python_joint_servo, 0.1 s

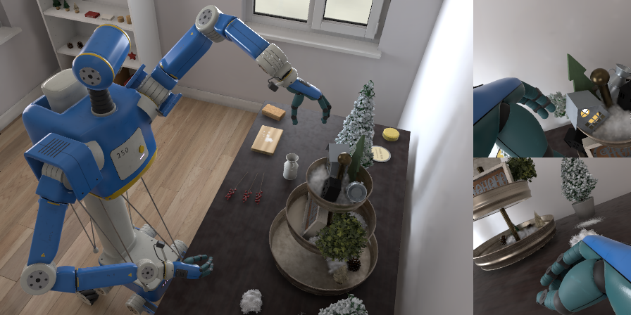R joints 6 51 -45 110 -6 -6 118, 477 -85 58, 14 89 -42, 99 -13 4, 8, tips 15 35 125, 21 58 126, 4 58 125. L joints 139 68 -123 87 98 -58 72, 671 249 542, 22 -17 -96, -88 -46 -12, 72, tips 15 -3 124, 21 -90 126, 4 -90 125. Torso joints 617. Base. Camera 947 -715 1349, -34 62 -71, 87 49 0
right.servo_j([0.097, 0.890, -0.785, 1.919, -0.101, -0.105, 2.065])
right.gripper.move(0.008)
right.move_thumb(0.015, 0.035, 0.125)
right.move_index(0.021, 0.058, 0.126)
right.move_middle(0.004, 0.058, 0.125)
left.servo_j([2.427, 1.191, -2.145, 1.517, 1.716, -1.019, 1.265])
left.gripper.move(0.072)
left.move_thumb(0.015, -0.003, 0.124)
left.move_index(0.021, -0.090, 0.126)
left.move_middle(0.004, -0.090, 0.125)
torso.move(0.617)
base.move(0.000, 0.000, 0.000)

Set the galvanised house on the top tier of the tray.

finish()
